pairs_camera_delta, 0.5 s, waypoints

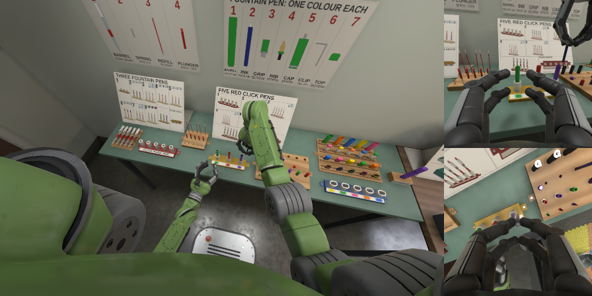R 118 6 799, 1 52 86, 82 49 -30, 4, tips 18 -10 146, 18 10 146, -18 7 145, -18 -6 145. L -59 90 831, 37 -78 50, 93 31 -19, 26, tips 18 21 147, 18 -21 147, -18 -21 147, -18 21 147. Base. Camera 834, 0 -52 -85

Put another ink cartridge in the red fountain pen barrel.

R: position x=-87 y=-6 z=-4 rotation rx=-0.1 ry=-0.3 rz=+0.2 grip=-4 thumb thumb_x=+0 thumb_y=+4 thumb_z=-1 index index_x=+0 index_y=-5 index_z=-2 middle middle_x=+0 middle_y=-2 middle_z=-1 ring ring_x=+0 ring_y=+3 ring_z=-1 | L: position x=+0 y=+0 z=+0 rotation rx=+0.0 ry=+0.0 rz=+0.0 grip=+1 thumb thumb_x=+0 thumb_y=+1 thumb_z=+0 index index_x=+0 index_y=+0 index_z=+0 middle middle_x=+0 middle_y=+0 middle_z=+0 ring ring_x=+0 ring_y=+0 ring_z=+0 | base forward=+0 left=+0 turn_left=+0.0
